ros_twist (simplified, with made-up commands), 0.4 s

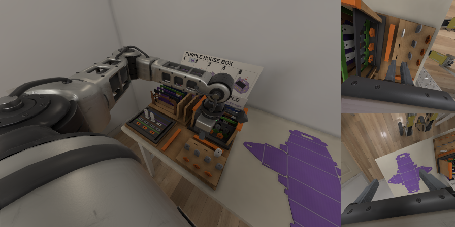R 342 -316 427, 0 0 -100, 0 100 0, 110. L 370 137 113, 0 0 -100, -99 -12 0, 14. Base. Head 43 45. Camera 99 55 482, 52 48 -71, 68 -73 0

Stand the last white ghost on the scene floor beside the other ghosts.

right_twist: {linear: {x: 0.000, y: 0.000, z: 0.000}, angular: {x: 0.00, y: 0.00, z: 0.00}}
right_gripper: {position: 0.110}
left_twist: {linear: {x: 0.025, y: -0.163, z: -0.016}, angular: {x: 0.00, y: 0.00, z: 0.00}}
left_gripper: {position: 0.014}
cmd_vel: {linear: {x: 0.000, y: 0.000}, angular: {z: 0.000}}
head: {pan: 0.00, tilt: 0.00}
